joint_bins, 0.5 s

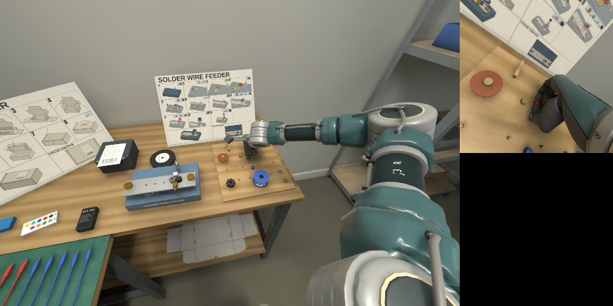R joints 97 70 -122 99 47 -49 78, 561 -397 2, 1 -1 -100, 90 -44 1, 1, tips 18 34 106, 19 57 107, 6 44 70, -10 40 61, -21 40 55. Torso joints 608. Base. Head -31 44. Camera 123 -47 553, 61 -37 -70, -52 -86 0

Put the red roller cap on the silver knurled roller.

137 124 138 154 132 102 131 1 128 128 128 128 128 128 128 128 124 128 129 126 127 129 125 130 128 128 128 128 128
